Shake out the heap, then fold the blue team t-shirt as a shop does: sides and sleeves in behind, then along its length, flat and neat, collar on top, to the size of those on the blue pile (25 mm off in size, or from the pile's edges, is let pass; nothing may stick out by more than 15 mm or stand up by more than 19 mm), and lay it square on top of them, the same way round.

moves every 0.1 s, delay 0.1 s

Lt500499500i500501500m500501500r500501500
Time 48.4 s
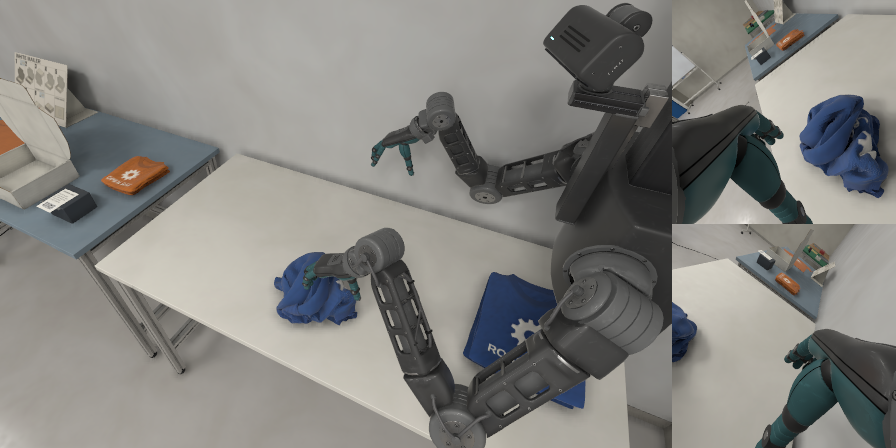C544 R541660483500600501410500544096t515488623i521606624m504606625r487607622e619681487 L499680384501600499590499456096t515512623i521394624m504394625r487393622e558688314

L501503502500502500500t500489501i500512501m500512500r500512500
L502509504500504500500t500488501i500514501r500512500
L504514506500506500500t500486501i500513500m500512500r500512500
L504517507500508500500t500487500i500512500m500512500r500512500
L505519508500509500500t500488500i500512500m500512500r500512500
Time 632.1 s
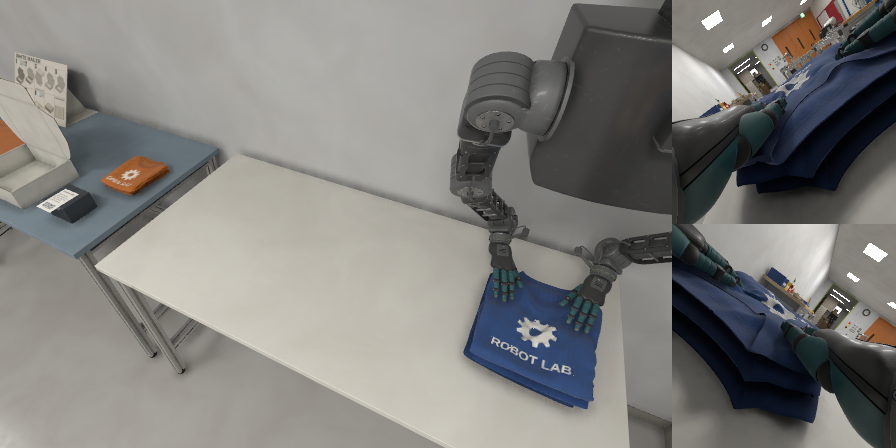C544 R625737429492592462482461410030t556604574i526644597m505654601r483645597e583636439 L673737405475592469558540571030t555396575i527357597m504346601r482355597e728632389

R500502504
Rm499495505 Li501500500m503510510
Rr500495506
Rm499495505
Lr502504504
Rr500495505
Lm503510510
hold
L501503505r502503505
Li500500501
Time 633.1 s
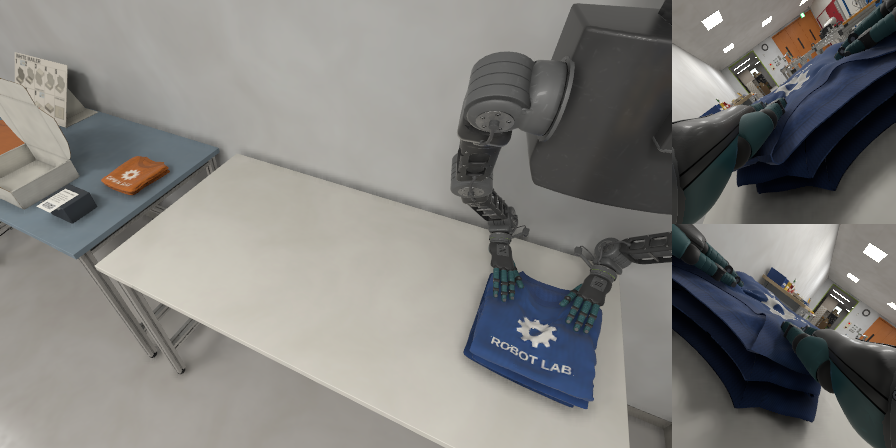C544 R625737429492592462482461410029t556604574i526643597m505653602r482645597e583636439 L673737405475592469558540571030t555396575i527357597m504346601r482355597e728632389

hold
Rm499495506
Ri501499502r500495505 Lm502511510r502503503
Li499501500
Lr502503503
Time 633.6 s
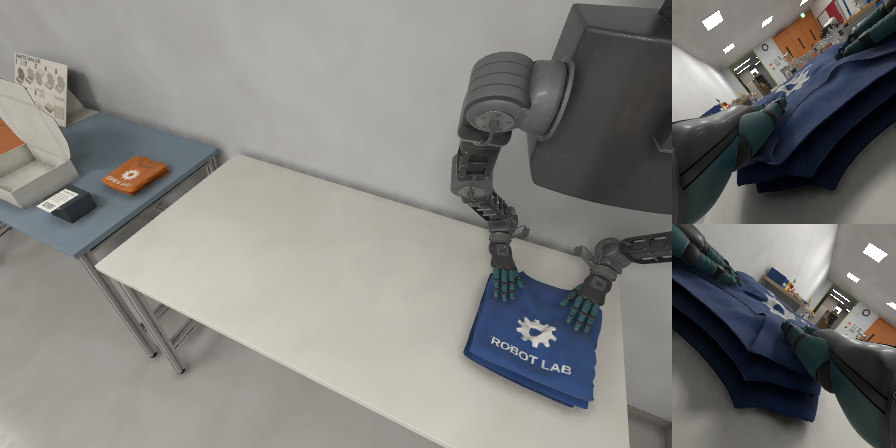C544 R625737429492592462482461410030t556604574i527644597m504654602r482645597e583636439 L673737405475592469558540571030t555396575i527356597m505347602r482356599e728632389

Li500500499m502510510r502504503
Ri500498501 Lr502504503
Lr502503502
Ri500499500r500496505 Lr502500498
Lr502503501
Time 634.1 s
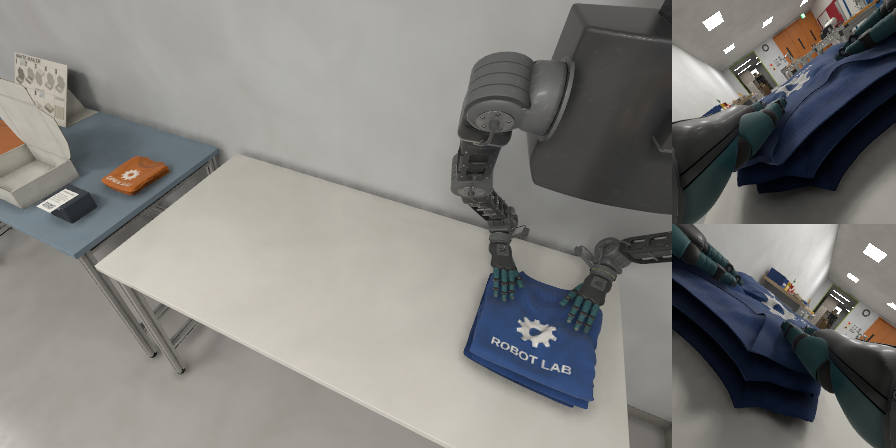C544 R625737429492592461482461410029t556604574i527643597m504654602r482645598e583636439 L673737405475592469558540571030t555396575i527357596m505347602r482357600e728632389

Lr502499496
Rm499494505 Lr502499496
Lr501499497
Lr501502501
Li500500501m502510511r500503503
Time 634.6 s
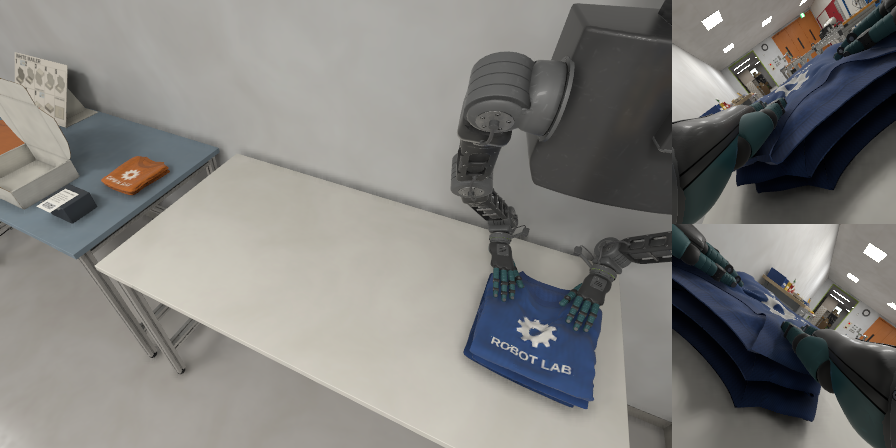C544 R625737429492592462482461410029t556604574i527643596m504653602r482645598e583636439 L673737405475592469558540571030t555396575i527356596m504347602r483354593e728632389

R499501503m499495506 L501501503r500502503
R499496503r500496504 L501495503
R499491502r500496504 L500490503r500502504
R499488502 L500487502r499502504
R498487499501501499500i500501500m500498502r500499501 L499487499m501505505r499502503
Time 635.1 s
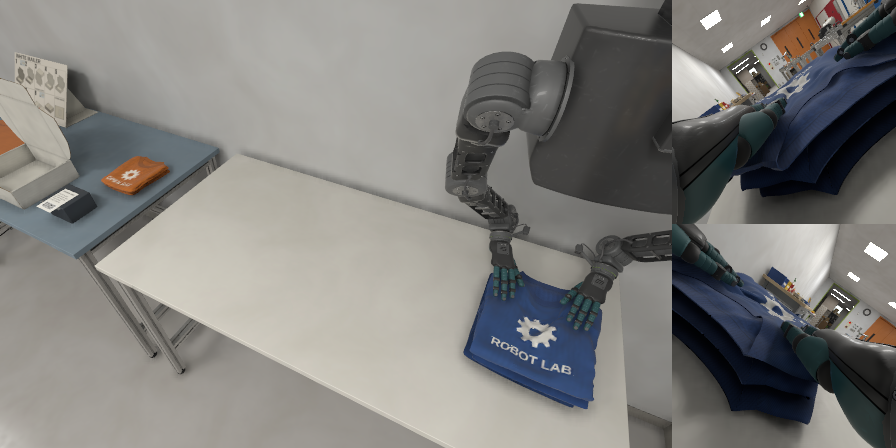C544 R625735430492592463481462409027t556604574i527643597m504650606r482642601e577636441 L673734406475592470559539571027t555396575i526356597m505352608r483356597e732630388

R496487495m500500501r500502498 L497487495m500503503r499499500
R494489491500501500500m501503497r500503496 L493489492m499502501
R492492488499502500500m501504496r500503497e483503496 L490492488500501500500m499497496
R492495484499502500500i500500499m501503496r500502498 L487495485m499494494
R490498481499502500500 L486498482499501500500m499492492
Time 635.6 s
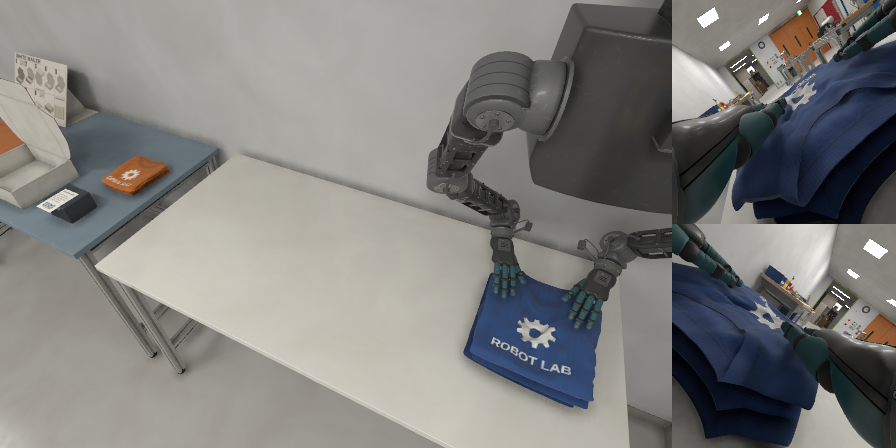C544 R622729426492593463479462410029t556604574i527644597m504653603r482645598e566637441 L669728402476593471560537571026t555396575i526356597m505354610r482355598e736628384

R488500480499502500500i500500499 L483500480m499494494
R487501479499502500500 L482501479500501501500
R488501477499503501500i500500501 L482501479500501501500
R488501478499503501500 L483501479
R489501480499502500500 L484501481500501500500
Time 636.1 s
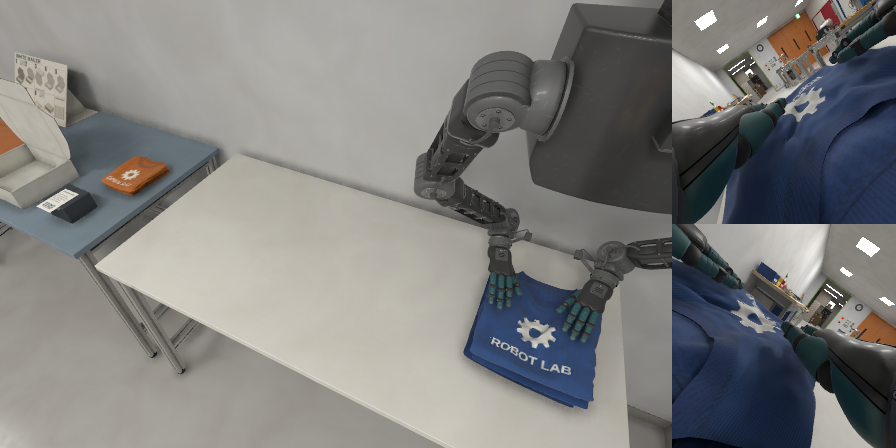C544 R616729415489592462475461411030t556604574i527644596m505653602r482645598e559638438 L660729391475592471560538570030t555396575i526356597m504347602r482355598e736629380

R489501481499502500500 L485501482
R491501484499502500500i500500499 L487501484499501501500
R493503488499502500500 L490503489
R494506491i500500499 L493505492
R497509494 L495509495
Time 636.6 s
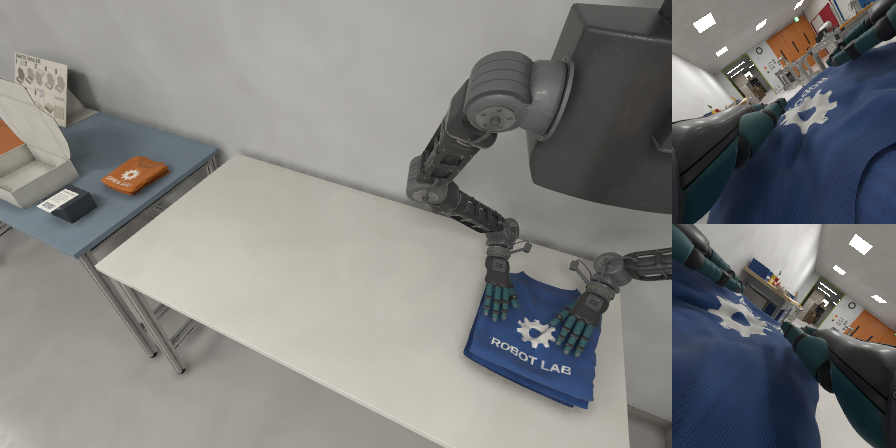C544 R611730406488591461472460413029t556604574i527643596m505653602r482645598e556639436 L654730383474592471561539569030t555396575i526356597m504347602r482355598e734631377

R499511497 L498512497
R500512500 L499513500
R500513500 L500514500
R501514500 L500515500
R501513500 L500513500
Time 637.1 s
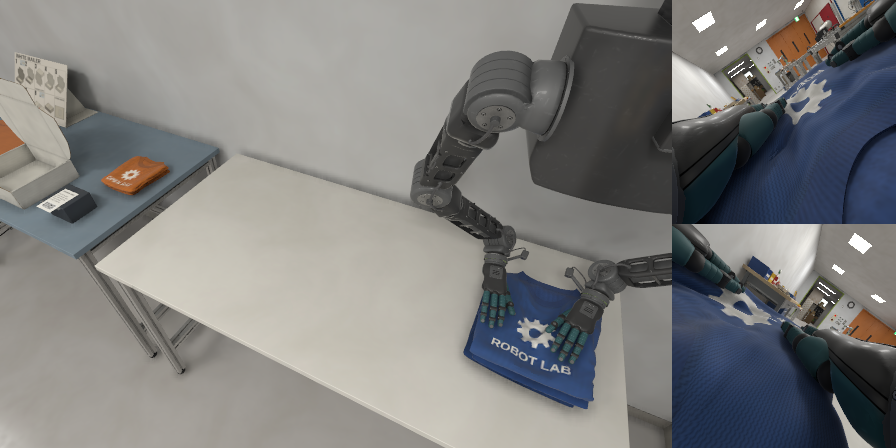C544 R611736405488591461472459413029t556604574i527643596m505653602r482645597e561640434 L653736382474592471561539569030t555396575i526356597m504347602r482355598e729635378

R501508500i500500501 L500508501
hold
hold
R500502500i500498503m500498502 Lm501502501r501503503
Ri500497503m500498503 Lt501500500i501501500
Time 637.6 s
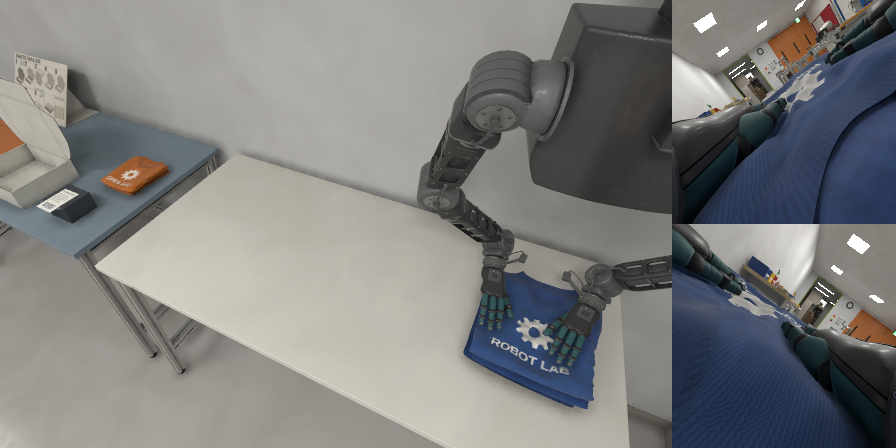C544 R611738405488591460472458414030t555604574i527645595m504655600r482645597e563641433 L653739382473592470561540569031t555396575i526356596m504345601r482353595e728635378

Rt501499501r500499501 Lm501502502r501504504
Li501501500
Ri500497503m500497503 Li500501501
Rr501499501 Lr500504505
Ri500497504 Lm500502503
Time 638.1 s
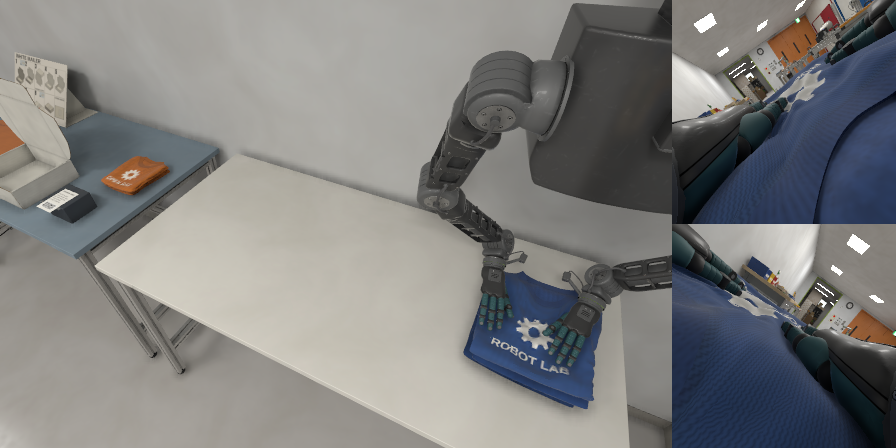C544 R611738405488591460472458414030t555604574i527644596m504654601r482645597e563641433 L653739382473591470561540569030t556396574i527357596m505346601r482354596e728636378

Ri500497504m500497503
Rt502499501 Lt499499499r500505505
Li500501501r501505506
Ri500496504 Lm500502502
Rt502499500 Lt501500500
Rm500497504 Lm500502502
Rt501499500 L501502501t499500501
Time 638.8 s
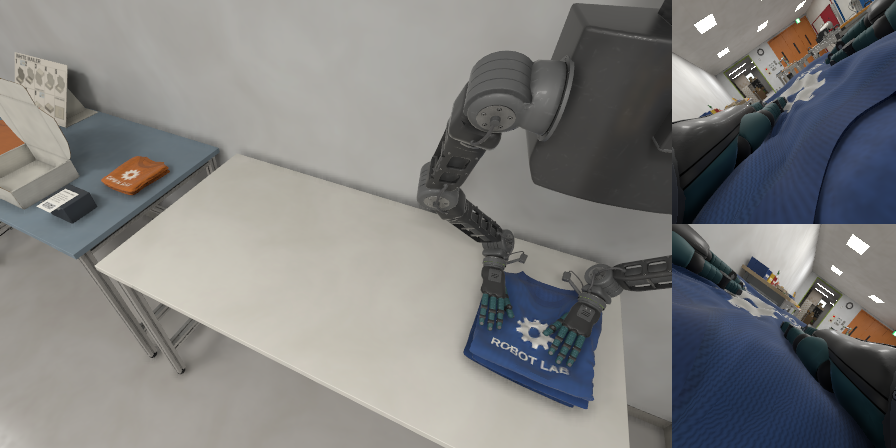C544 R611738405488591460472458414030t556604574i527644596m504654601r483645598e563641433 L653738382473591469561541568029t557396573i527357597m504347602r482354597e728636378

Li500500501m500502502r501505506
Lt501501501
hold
hold
Ri500496504 Lt499500500r501505505
Rt501500501 Lr500505504
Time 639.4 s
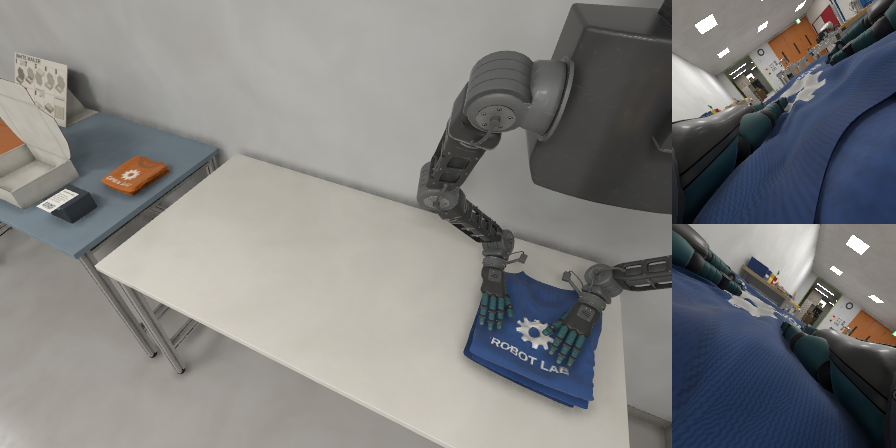C544 R611738405488591460472458414030t556603574i527644596m504654602r483645598e563641433 L653738382473591469560541568030t557397575i527357597m504347602r482355597e728636378

Lt499500500
Lr501505505
hold
Ri500497505
Rr499500500
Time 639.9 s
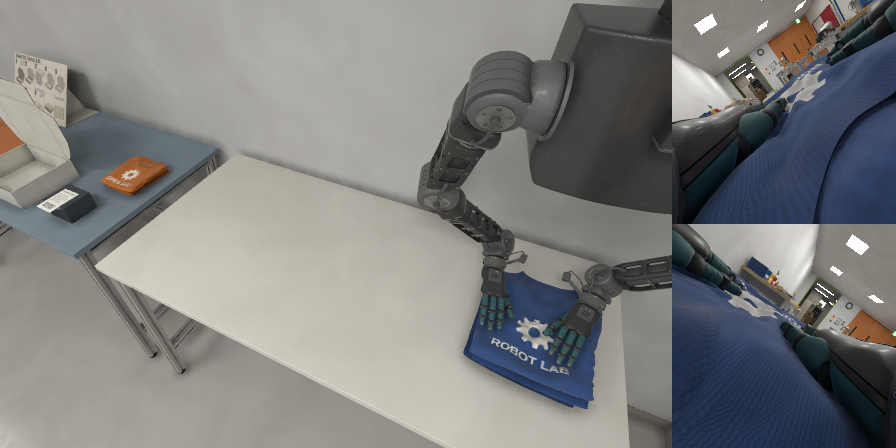C544 R611738405488591460472458414030t556604574i527644596m504654602r483645598e563641433 L652738381473591470561541568030t555396574i527357597m504347602r482355597e728636378

R500499501e499497499 L501499501t500499500e501497498
R499493500t499500500i501498502e499491499 L501492501e501490498
R499485500e498483499 L501484501i501500500e501482499
R500477501i501500500m500498501r501500500e496478500 L501477501t501500500i500500499m500499500e503477499
R500473501i500502498m500501498e495477502 L501473500t500501500m500499499r500499499e505475499
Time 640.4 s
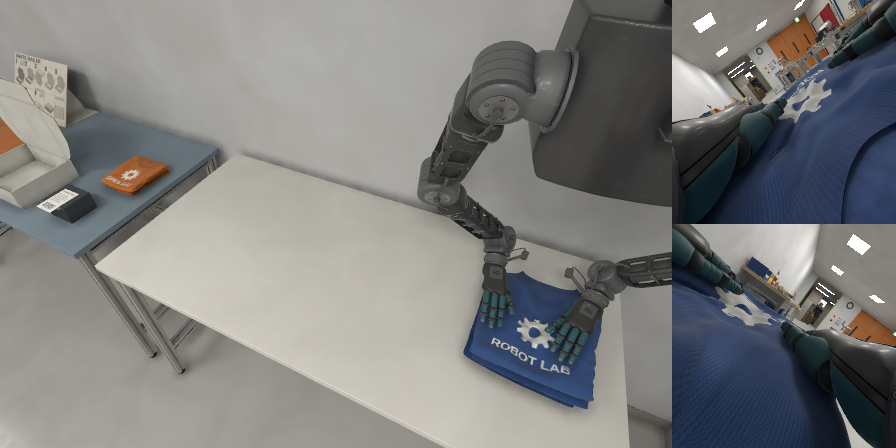C544 R611732405488591461472459413026t555604575i527640602m504650605r482645597e562635433 L653732382474592471561539569029t556396574i527357597m504348603r483360602e728629378

R500475500i500503496m500503497e497478502 L500475500t501500500m500499499r499496496e504476499
R500478500i500503496e500479500 L500478500t496499500e501479500
R500480500i500503496m500501499e501479499 L500480500t498499500m500501500e499479500
R499479500i500503496e501479500 L500479500t494498500r500499499e500479500
R500480500e502479500 L499480500t499500500m500501500e499479500
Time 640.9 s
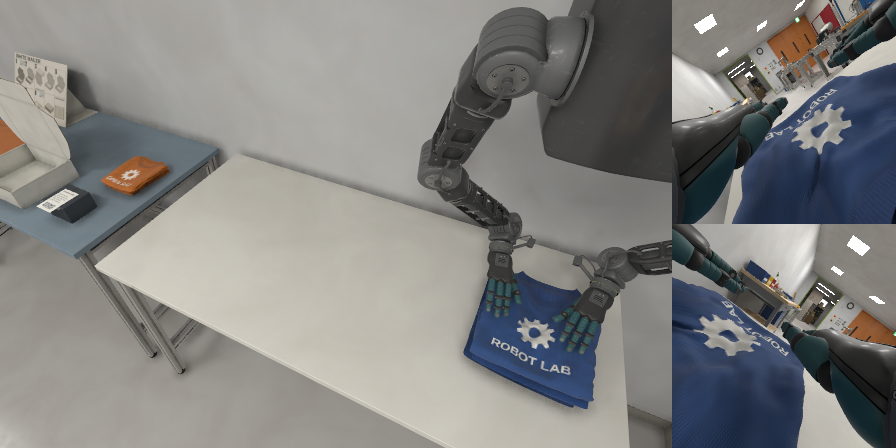C544 R611719405488591461472459413029t555604575i527641600m504653602r483645597e561623434 L653720382474592471561539569026t554396574i527357596m504352608r482356598e729617377

R500482500e503479499 L500482500m500495494e498480501
R500487500e507482497 L500487500t503501500e495483501
hold
hold
hold
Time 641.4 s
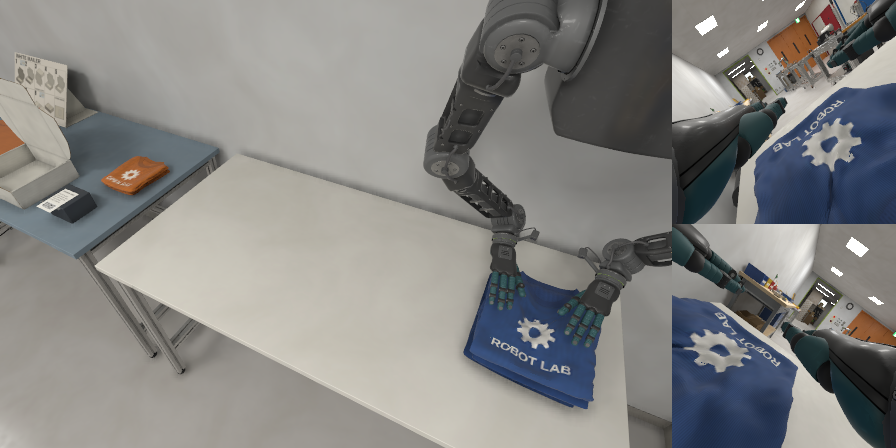C544 R611714405488591461472459413029t555604575i527641600m504653602r483645597e563616433 L653714382474592471561539569028t556396574i527357596m504350606r482355598e728611378

R500499500 L500499500m500501500
Lm500497496
R500498500 L501498500
R500494502501499499500 L503494501501501500500
R500488504501497498500 L506488502503502500500
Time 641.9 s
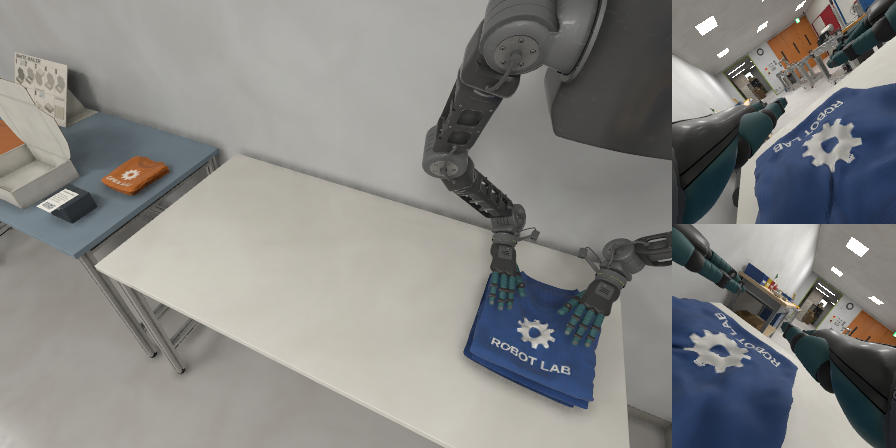C544 R611713405489592462472460413029t555604575i527641600m504653602r483645597e561616433 L653713382474592471561539569028t556396574i527357596m504350607r482355598e729610377

R500484506502496497500 L508484502504503500500
R499481506502496497500 L510481502504503500500
R499478507502495496500 L511478503504504500500
R500476509502494496500 L512476504504504500500
R500475509503493496500 L512475503505504500500
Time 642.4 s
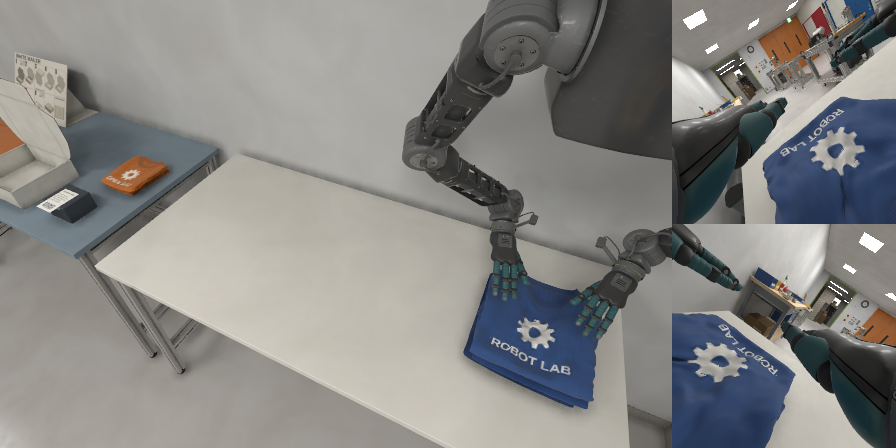C544 R611702409497594465478465409029t555604575i527641600m504653602r483645597e547612436 L659702384472594480566533568028t556396574i527357596m504350606r482355598e741602372

R499473509503493495500 L513473503505504500500
R499472509503493495500 L514472504505505500500
R499472509503494495500 L515471505506505500500
R500472510503493495500 L515471504506504500500
R499471510503493495500 L514471504506504501500
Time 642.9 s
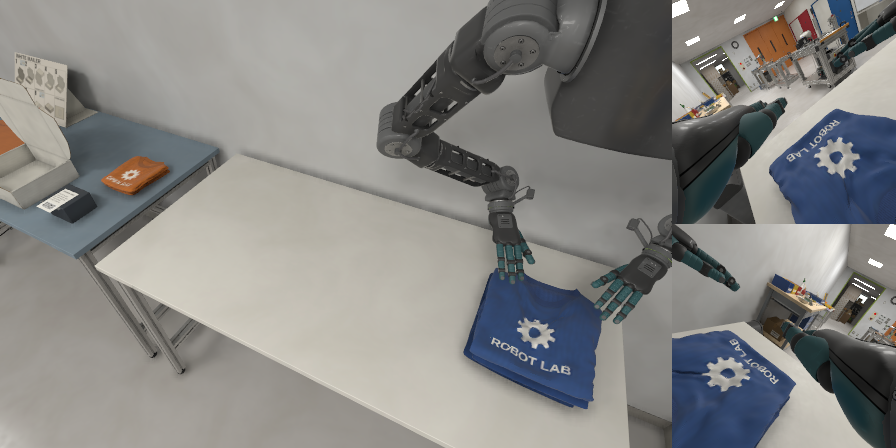C544 R611689414508595471486472405029t555604574i527641600m504653602r483645597e535606438 L665689386472596491571527565028t556396574i527357596m504350606r482355598e751592367

R499472509503493495500 L513472504506505501500
R500473509503493495500 L514473504505505500500
R500475508503494495500 L513475504505504500500
R499476509503494496500e482488496 L512476504505504500500
R499478507502495496500 L511478503504504500500
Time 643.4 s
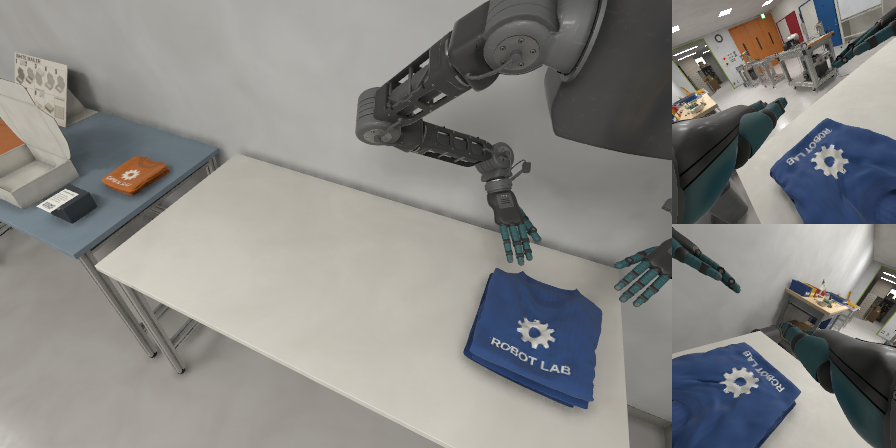C544 R611675419520596479496479402029t555604574i527641600m504653602r483645597e523598438 L672675389471596504576520562028t556396574i527357596m504350606r482355598e759578359

R500480506502495496500 L510480502504503500500
R500483506502496497500 L508483503504502501500
R500486505502497498500 L506486502503502501500
R500492503501498498500 L504492502
hold
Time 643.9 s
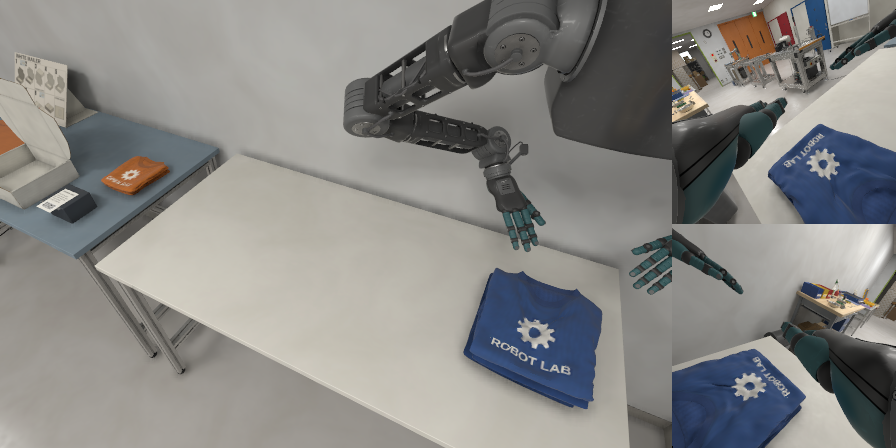C544 R612665422526595485502483401029t555604574i527641600m504653602r483645597e516592437 L677665391471595511579517559028t556396574i527357596m504350606r482355598e763567353

L500500500
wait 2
R500500500
R501502501500501501500 L500503501
R504507501499502502500 L500507502498498499500
R507512501498503503500 L500512504497497499500
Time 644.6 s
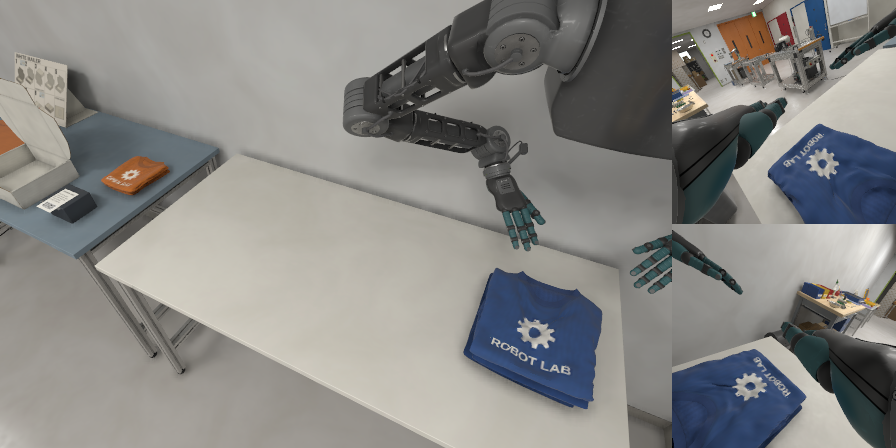C544 R612667422526595484501483402029t555604575i527641600m504653602r483645597e517593437 L677666391471595510578517560028t556396574i527357596m504350606r482355598e763568354

R508515502498504503500 L501515505496496500500
R509517503498505504500 L501518505495495500500
R510520502497505505500 L500520507495495499500
R511521502497506505500 L500521507495494499500
R512522503497506505500 L500522507494494500500
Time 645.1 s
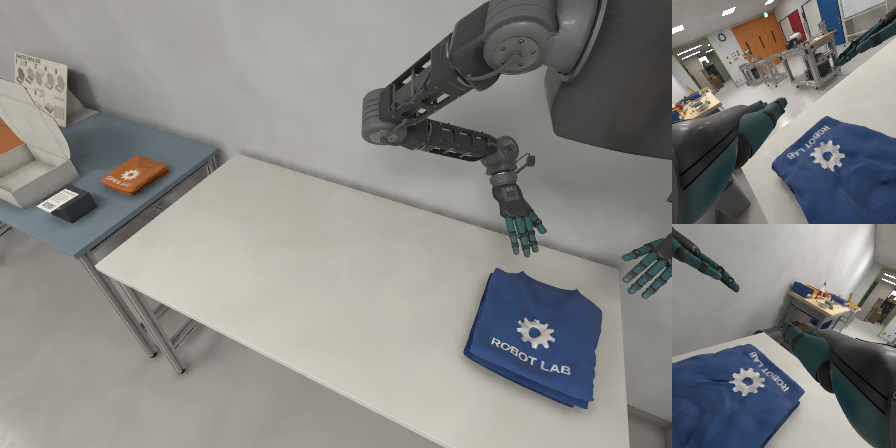C544 R616675423518596477495478403029t555604575i527641600m504653602r483645597e526599440 L677675393472596500573522564028t556396574i527357596m504350606r482355598e761576359

R512524503497506505500 L501523508494494500500
R513525503497506505500 L501524508494494499500
R513524502497506506500 L500525508494493499500
R513523503497506506500 L500525508494493499500
R512523503497506505500 L500523507494494499500
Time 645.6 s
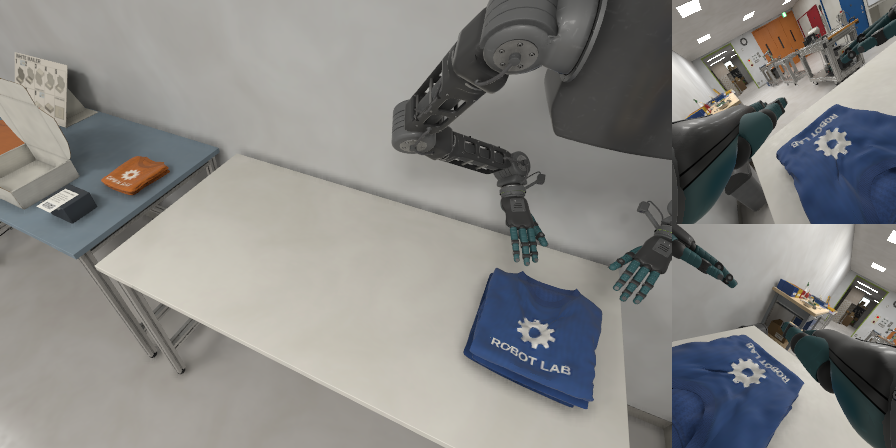C544 R623689425504595469486470406029t555604575i527641600m504653602r483645597e548607443 L677689397473595485565530570028t556396574i527357596m504350606r482355598e752590372

R511522502497506504500 L500522507494494499500
R511520501498506504500 L500520507495495499500
R510518502498505504500 L500519507495495499500
R509517502498504504500 L501517505496496499500
R507514502499504504500 L500514504497496500500
